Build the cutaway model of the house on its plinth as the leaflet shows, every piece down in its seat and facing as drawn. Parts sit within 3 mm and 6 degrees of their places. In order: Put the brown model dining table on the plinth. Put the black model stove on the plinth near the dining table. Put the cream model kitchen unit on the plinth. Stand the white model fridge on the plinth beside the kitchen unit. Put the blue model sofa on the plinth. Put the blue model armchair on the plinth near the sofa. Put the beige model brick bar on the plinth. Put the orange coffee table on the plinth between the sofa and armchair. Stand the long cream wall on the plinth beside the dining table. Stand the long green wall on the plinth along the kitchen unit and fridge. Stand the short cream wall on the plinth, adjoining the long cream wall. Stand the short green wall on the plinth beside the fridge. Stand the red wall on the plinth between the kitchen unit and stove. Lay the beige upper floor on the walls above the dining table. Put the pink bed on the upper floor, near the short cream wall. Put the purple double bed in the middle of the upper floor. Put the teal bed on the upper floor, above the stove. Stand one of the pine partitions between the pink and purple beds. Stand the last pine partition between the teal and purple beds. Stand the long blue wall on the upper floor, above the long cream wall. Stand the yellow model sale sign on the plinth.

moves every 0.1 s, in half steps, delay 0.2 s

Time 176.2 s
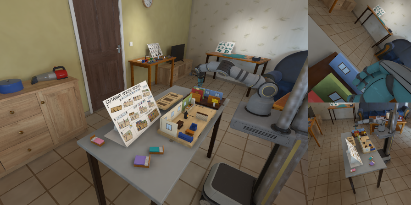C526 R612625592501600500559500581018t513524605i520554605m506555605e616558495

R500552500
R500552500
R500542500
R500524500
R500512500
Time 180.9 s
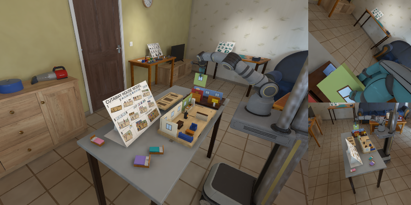C526 R609600586499600501559500581003t513531604i520548605m505547605e619545486

R476532343502498502500
R485562366502498502500
R493586396
R497610435t500511496m500493496
R499620465
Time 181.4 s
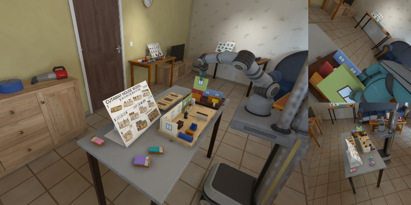C526 R601600554497600504556499583003t513531604i520548605m505547605e622539459

R500618486
R501604496
R502578500
R502552502
R502528502
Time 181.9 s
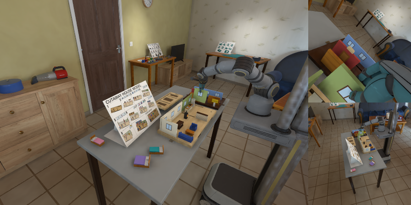C526 R601622546497600504556499583003t513531604i520548605m506547605e618546454

hold
hold
hold
hold
R498500502500498502500
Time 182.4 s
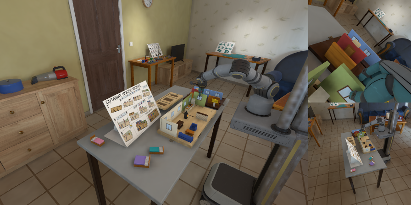C526 R601629546497600504556499583003t513531604i520548605m506547605e616549455

R495500505
R493502507502498502500
R491502509502498502500
hold
hold
hold
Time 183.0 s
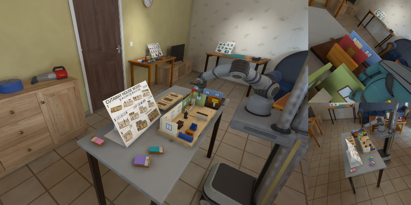C526 R599630546496600504555499583003t513531604i520548605m506547605e616549455

hold
R502500502
R502502502500502502500
R502506502
R502508502
R502510500
R502508500
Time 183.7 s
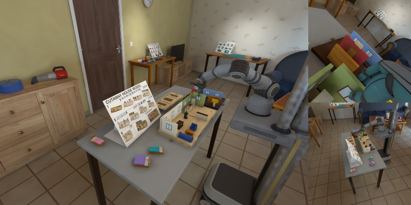C526 R599630547494600504556499583003t513531604i520548605m506547605e615549456

R502508498
R504506499
R502506500498500498500
R500508502497500495500
R495510505495500493500
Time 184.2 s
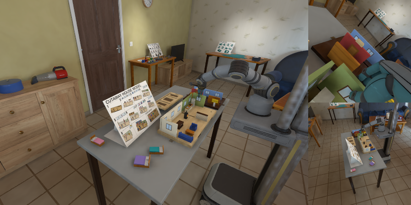C526 R599632547494600504556499583003t513531604i520548605m506547605e615550456

R493512507495500493500
R493512507495500493500
R495510505
R497510504496500497500
hold
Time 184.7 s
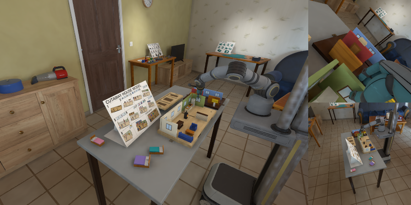C526 R599634547499600501556499583003t513531604i520547605m506547605e614552458

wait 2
Rt500510497i499497499m499494498
Rt500504499i500499500m500498499
Rt500499500i500501500m500501500
Rt500499500i500501500
Rt500498500i500502500m500502500
Rt500498500i500502500m500502500
Rt500496500i500505500m500505500
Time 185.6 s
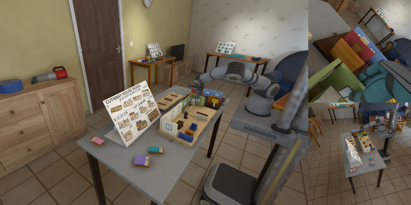C526 R598635547499600500556500583007t513529605i520549605m506548605e613552459

Rt500496500i500504500m500505500
Rm500504500
Ri500502500
hold
hold
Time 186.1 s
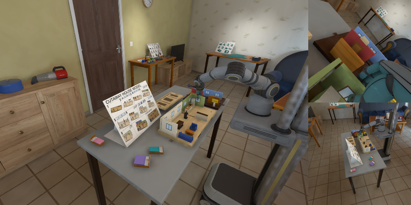C526 R598635547499600500556500583016t513525605i520553605m506553605e613553459

Rm499501500
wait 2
R500490500
R500478500
R500454500
R501436504e514476488
R504422513
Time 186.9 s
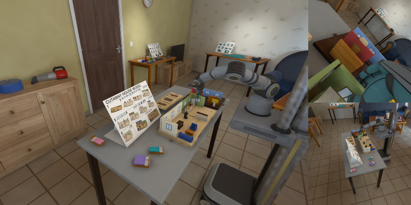C526 R598633547499600500556500583018t513524604i520555605m505555605e613552459

R506420529t500497500i500503500m500503500
R510434556500502500500
R516452587t500497500
R523474620500504498500
R528488641500504498500
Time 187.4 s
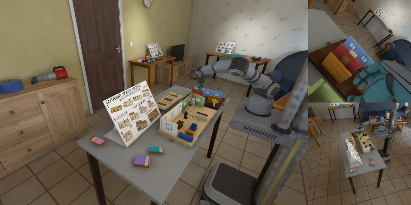C526 R599619552499600500556500583022t512522604i520557605m505557605e616547460

R529498639500504500500
R525502623
R518512589500502502500
R512522558
R506528531
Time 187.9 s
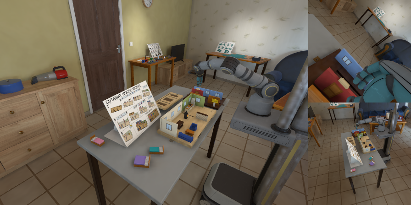C526 R604617578500600500558500581024t512521604i520558605m505558605e614550481

R502528512
R501520504
hold
hold
hold
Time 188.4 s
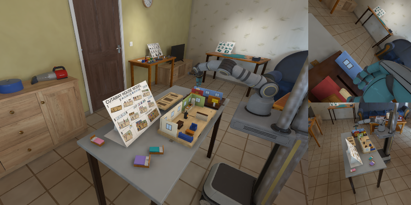C526 R605622583500600500559500581024t512521604i520558605m505558605e615554488

hold
R500510500
R500522500
R500546500500502500500
R500564502
R500578502
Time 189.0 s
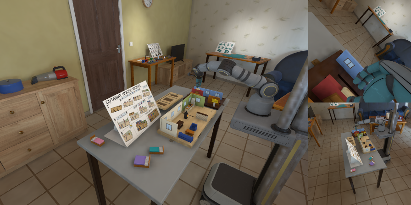C526 R605624583500600500559500581024t512521604i520558605m505558605e614555488

R502580502
R500568500
R500550500
R500528500
hold
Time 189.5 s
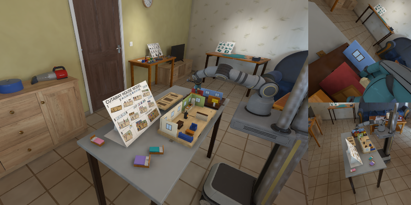C526 R605639583500600500559500581024t512521604i520558605m505558605e612562490

hold
R502500500t500504500i500499500m500498500
Rt500506500i500496500m500496500
Rm500496500
Rt500505500i500496500m500496500
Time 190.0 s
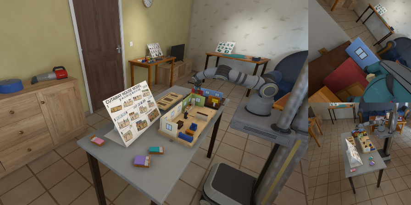C526 R605641583500600500559500581023t512522605i520557605m505557605e612564491

Rt500504500i500496500m500496500
Rt500504500i500496500m500496500
Rt500504500i500496500m500496500
Rt500505500i500496500m500495500
Rt500505500i500496500m500495500
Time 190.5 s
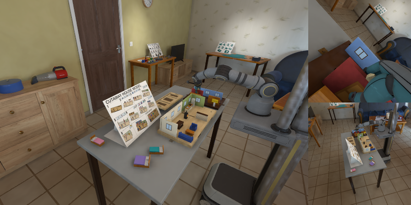C526 R605641583500600500559500581008t513530605i520551605m505551605e612564491

Rt500501500i500498500m501500500
Rt501506497i499499499m500498498
Rt501511495i499497498m500496497
R500498500t501514495i499495498m499494497
R500490502t501512496
R500478500
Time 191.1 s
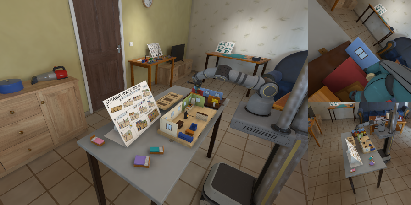C526 R605641583500600500559500581005t513531605i520549605m506549605e612564491

R500458502
R502440500
R502426500
R500424500
R500434500
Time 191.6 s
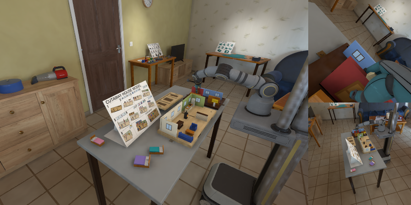C526 R605636583500600500559500581003t513532604i520549605m505549605e613561490

R500452500
R502472500
hold
hold
hold
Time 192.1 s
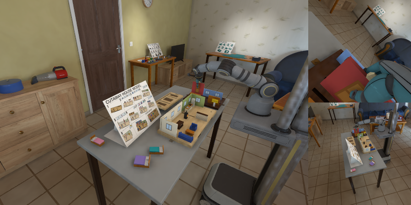C526 R605624583500600500559500581003t513532604i520549605m505549605e614555488

hold
R500492500
R500480500
R500456500e503488492
R500436498500498500500
R495422491500488500500
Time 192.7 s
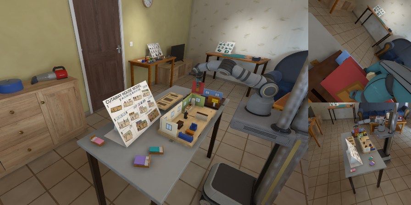C526 R605622583500600500559500581003t513532604i520549605m505549605e615554488

R491422480500476500500
R485436465500458498500
R480456453498442498500
R473476437498424498500
R468490427498412498500
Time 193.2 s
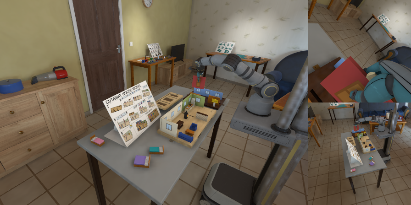C526 R604608580500600500547500588003t513532604i520549605m505549605e617547483

R465496420500406498500
R465500418500402498500
R465502418500402500500
R467502419500402500500
R465500418500402500500
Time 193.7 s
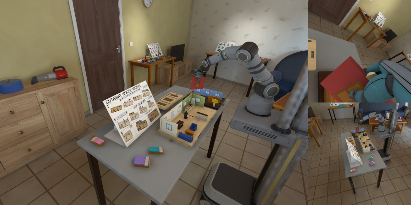C526 R598606566501600501494500600003t513533604i520549605m505549605e630530474

R465498420500402500500
R465494420500402500500
R465492420502402500500
R465492420502400500500
R463494420502400502500
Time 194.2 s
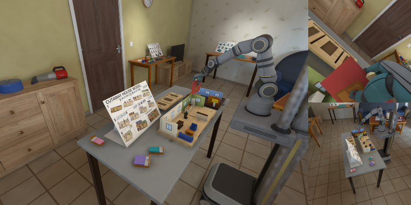C526 R591607550502600502432500574003t513533604i520549605m505549605e651519480

R463496420500400502500
R461498420497400504500t501511496i498494498
R463500420497400504500
R463500420497402504500
R465500420498402502500
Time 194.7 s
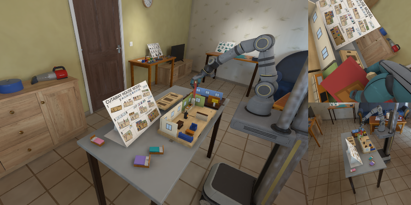C526 R584606534500600505401499513003t513533604i520549605m505549605e657518483

R465498420498402502500
R466500424498406502500e456524524
R467500431498412502500
R474508440498426502500
R480518455500442502500
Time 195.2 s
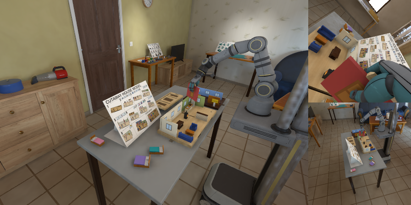C526 R576606516495600503418498443003t513532604i519549605m505548605e651521489

R488540472500462500500
R492560485
R497586493498492500500
R500604498
R502608500
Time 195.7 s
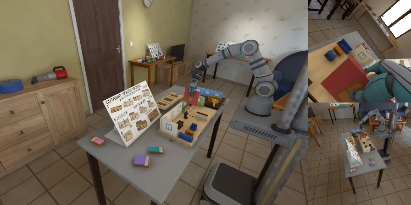C526 R572613508494600501442498419003t513532604i519549605m505548605e644526493

R500596500t500510497m500495498
R500572500
R502548500502500500500
R502526502
hold
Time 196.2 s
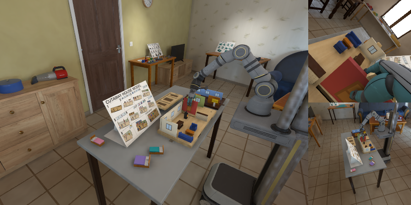C526 R572632508494600500442497418004t512532604i519548605m505548605e637534500

hold
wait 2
R498500502
R495502503500502500500
hold
hold
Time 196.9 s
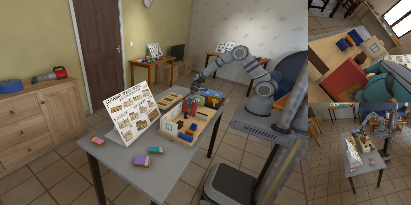C526 R572634508494600501442498418004t512532605i519548605m505548605e637535501

R500500502
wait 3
R500502502502502500500
R500506502
R500508500
R502508500
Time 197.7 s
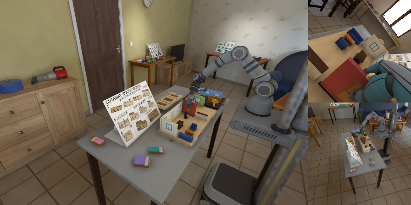C526 R571635508494600501441498419004t512532605i519548605m505548605e636536501

R502508498
R504506499
R504506499
R502506500498500498500
R500508502497500495500
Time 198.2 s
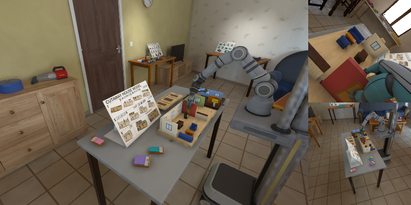C526 R572637508494600502441498419004t512532605i519548605m505548605e636536501

R495510503495500493500
R495512505495500491500
R495512505495500493500
R495512503497500495500
R498508502
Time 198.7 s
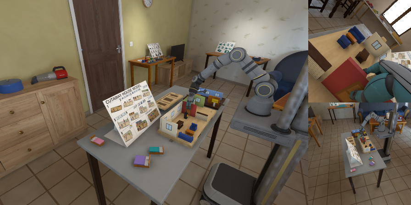C526 R571639509498600500441498419004t512532605i519548605m505548605e634538502

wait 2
Ri500495498
Rt500505498i500498499m500498499
Rt500499500i499500500m500501500
Ri499501500
Rt500498500i500502500m500502500
Rt500498500i500502500m500502500
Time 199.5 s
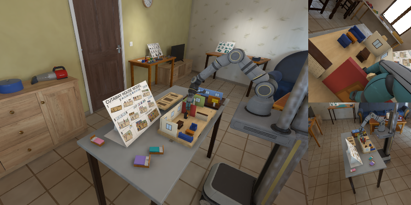C526 R571640509499600498441498419005t512531605i519549605m505549605e633540503

Rt500497500i500503500m500503500
Rt500494500i500505500m500504500
Rt501495500i501503500
hold
hold
hold
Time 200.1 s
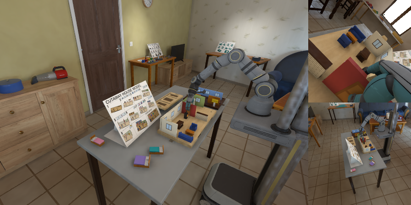C526 R571640509499600498441498419017t512525605i520554605m505554605e633540503

hold
hold
R500490502
R500480502
R500456502
R500436500
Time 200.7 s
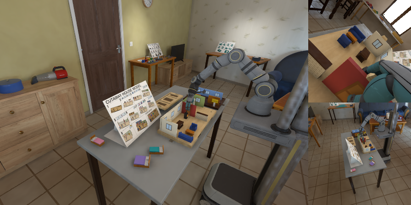C526 R571640509499600498441498419018t513524605i520554605m505555605e633540503

R500410500
R500396500500498498500t500497500i500503500m500502500
R499396506503492496500t500493500i500507500m500507500
R494408513507484495500
R486434524516470490500
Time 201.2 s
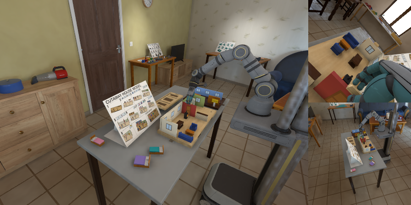C526 R571625509499600499441499419020t513523605i520556605m505556605e637534499

R479458535524454487500
R473480549535438485500
R469492558542428486500
R467498564548420489500
R466500566549418493500e445548486
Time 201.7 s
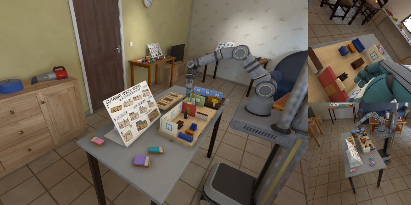C526 R568614515505599514466515407031t513517605i520561605m505562605e635534496

R466502566551416499500
R466502568552416505500
R468504570551414513500
R469510572550416517500
R469524572545416523500
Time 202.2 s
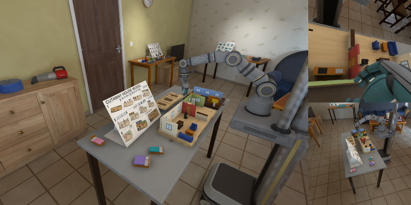C526 R560613530490588546519547414031t513517605i520561605m505562605e625543495

R470542568543420526500
R473568563534428527500
R478590553527440526500
R486598538517456521500e504524541
R492592525512470514500e504532545
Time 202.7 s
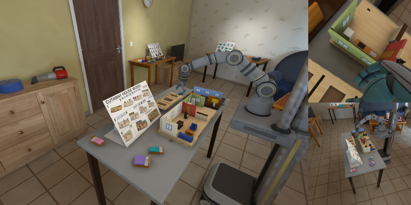C526 R553620544449568553548573451031t513517605i520561605m505562605e626541495

R496572512507484509500e503528537
R499550504e500522526
R500526502
hold
hold
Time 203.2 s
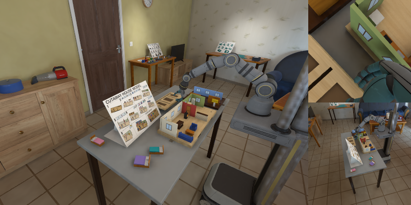C526 R551635548436560548549580465031t513517605i520561605m505562605e626546502

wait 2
R502510500498500500500
R502520500
R502534500e499522518
R502544502e496526516
R500546502
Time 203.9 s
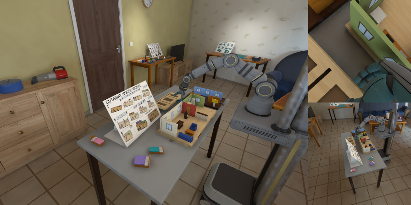C526 R551638548436560547549580464031t513517605i520561605m505562605e626548503

R498544502500500502500
R493532505507500511500
R489522508515500520500
R486512512520500529500
R484506512522500531500
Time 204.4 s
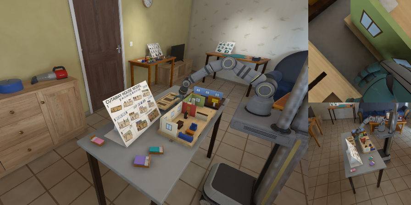C526 R550646548435559548548580465031t513517605i520561605m505562605e625553505

R486502510515500524500
R491500507
R495500505503500505500
hold
hold
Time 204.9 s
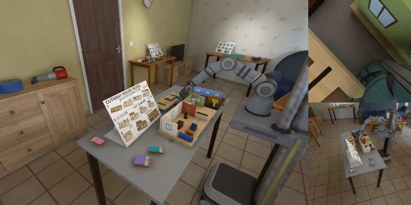C526 R547647550427542553534591475031t513517605i520561605m505562605e623552502

R500498500t500504500i500498500m500497500
Rt500506500i500496500m500495500
Ri500496500m500495500
Rt500505500i500496500m500495500
Rt500504500i500496500m500495500
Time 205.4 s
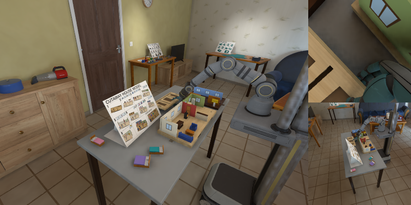C526 R547647551426541554533591476029t513519605i520560605m505560605e623552502

Rt500504500i500496500m500495500
Rt500499500i500496500m500495500
Ri500496500m500499500
Ri500495500
Rt501508498i500498499m500496498
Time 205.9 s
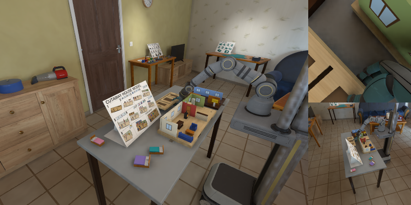C526 R547647551426541554533591476016t513524605i520554605m505553606e623552502

Rt502520494i499493497m500490496
Rt503530488i498488495m499486493
Rt503531486i497485494m499484492
R502496500502500502500
R502492500503500505500i497485494
R502482500508500511500
R502472500512500516500m497484492
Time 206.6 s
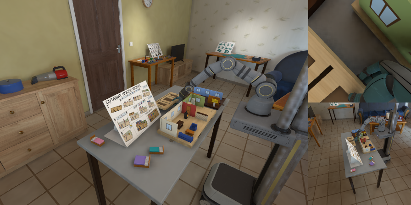C526 R547647551426541554533591476012t513527604i520552605m506551605e623552502

R502462498517500523500
R502454498518500527500
R502450498520500529500
R502448500522500531500
R502450502522500529500
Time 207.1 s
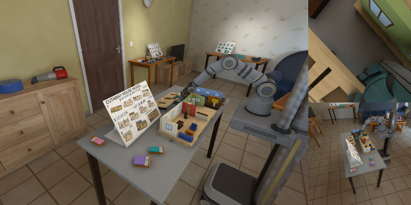C526 R547642550422527557522596484010t512527604i519550604m505550604e621548495

R502456502518500527500
R502466502515500520500t504530485i498488495m500487494
R502476502510500514500
R500486502
R500492500503500505500
